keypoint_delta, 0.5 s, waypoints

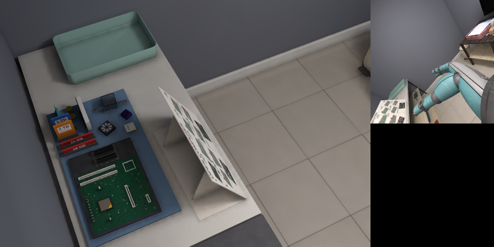R 814 1002 574, -94 13 32, 34 23 91, 81, tips 13 -10 103, 18 89 104, 3 90 105. Base. Camera 1398, -2 81 58, 100 2 0

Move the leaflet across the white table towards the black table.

R500491500500499501500500501i501500500m502500500
